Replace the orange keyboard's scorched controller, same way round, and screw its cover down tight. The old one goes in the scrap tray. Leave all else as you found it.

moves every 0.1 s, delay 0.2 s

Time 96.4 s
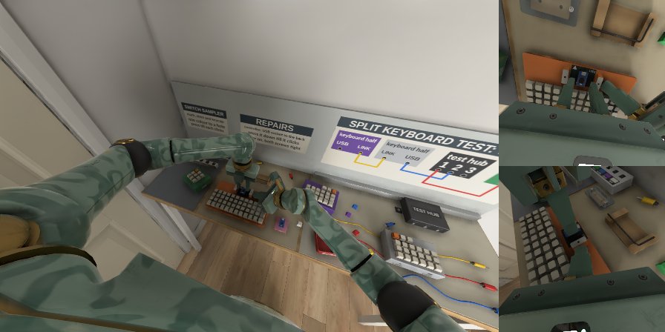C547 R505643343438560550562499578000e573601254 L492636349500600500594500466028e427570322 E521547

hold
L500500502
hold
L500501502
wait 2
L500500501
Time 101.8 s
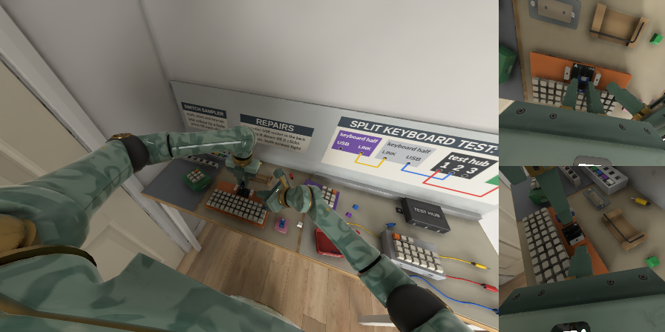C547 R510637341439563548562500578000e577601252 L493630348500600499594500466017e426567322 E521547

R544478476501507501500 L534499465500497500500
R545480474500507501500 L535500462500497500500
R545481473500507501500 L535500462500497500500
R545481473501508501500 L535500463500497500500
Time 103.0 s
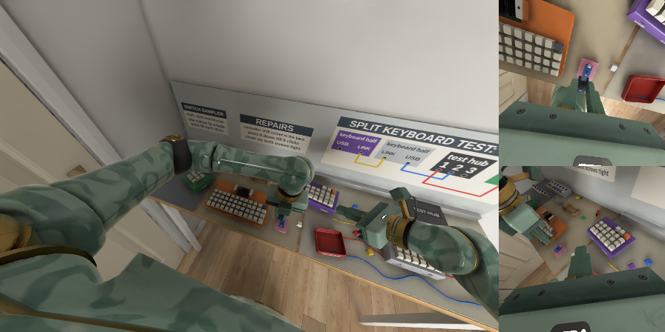C547 R566610309454558567583501556000e618587208 L525629315499600500596501474017e454569323 E521547

R508497496501502500540
R502499499500500500540
R500500500500500500530
hold
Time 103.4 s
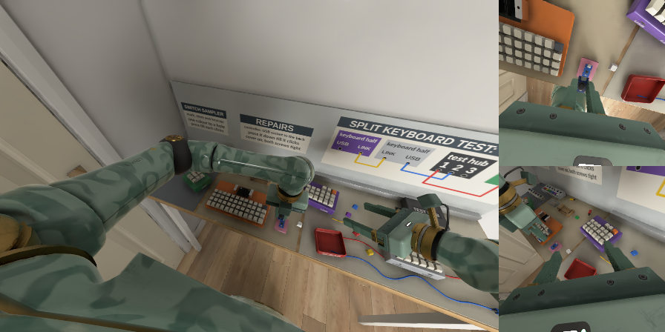C547 R572607305457558569585500553093e622580200 L525629315499600499596500474017e454569323 E521547

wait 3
L499499499
hold
L500499499
hold
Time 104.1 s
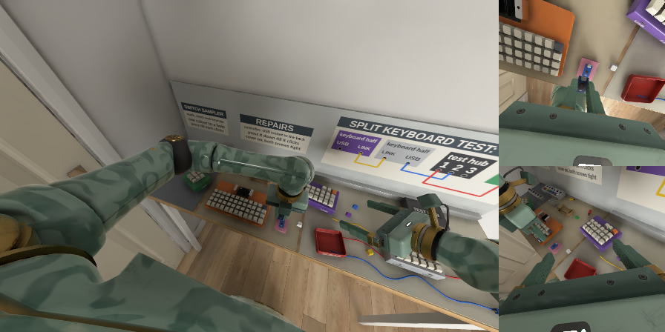C547 R572607305457558569585500553109e622580200 L525629315499600499596500474017e454568323 E521547

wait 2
B500498500
B500490500
B500480500
B500471500
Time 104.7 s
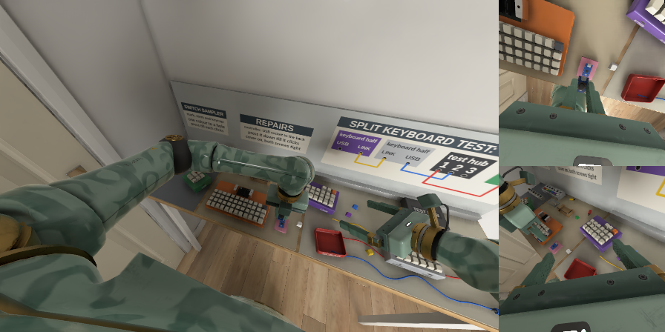C547 R573607305457558569585500553109e624580199 L525629315500600499596500474017e455568322 E521547

B500463499
B500457499
B501455499
B501455499
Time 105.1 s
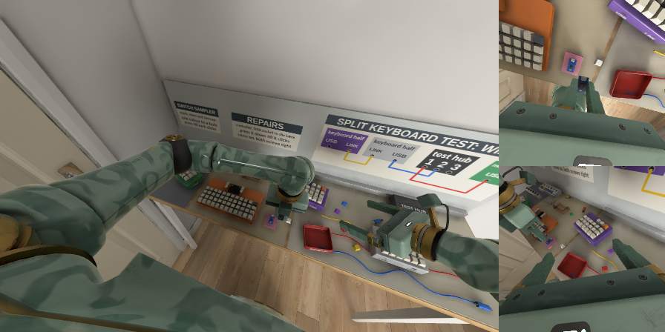C547 R573607305457558569585500553109e625580199 L525629315499600499596500474017e457568322 E521547

B500457500
B500461500
B500468499
B500477499
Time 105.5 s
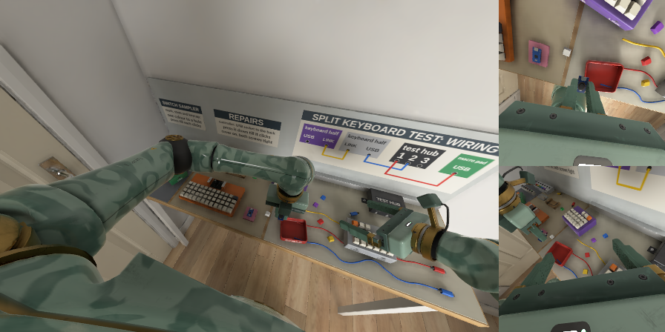C547 R572607305457558569585500553109e624580199 L525629315499600499596501474017e456568322 E521547

B500488500
hold
hold
hold
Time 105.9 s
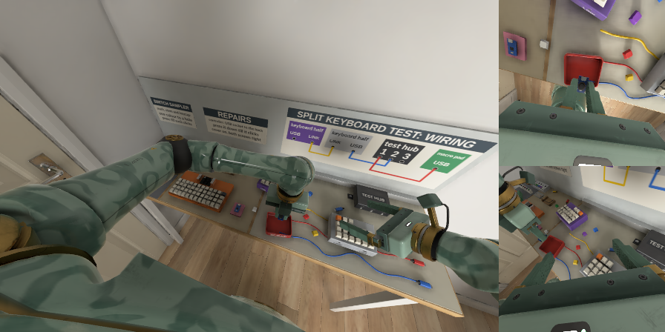C547 R572607305457557569585500553109e621580200 L525629315499600500596501474017e453568323 E521547

hold
hold
hold
hold
